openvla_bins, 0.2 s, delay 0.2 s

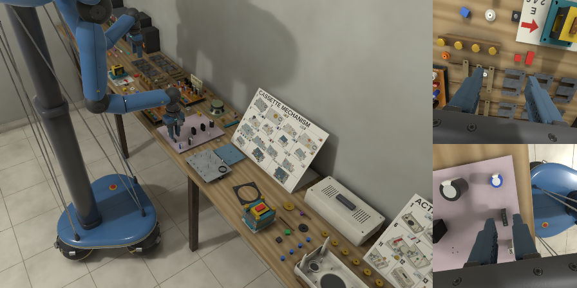R -203 -46 1603, -5 75 65, -80 36 -47, 25. L -464 -533 1941, -5 76 65, -57 -55 60, 60. Base. Camera 1068, 4 -76 -65

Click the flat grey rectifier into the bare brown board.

128 131 130 128 128 128 67 128 128 128 128 128 128 162 128 128 128
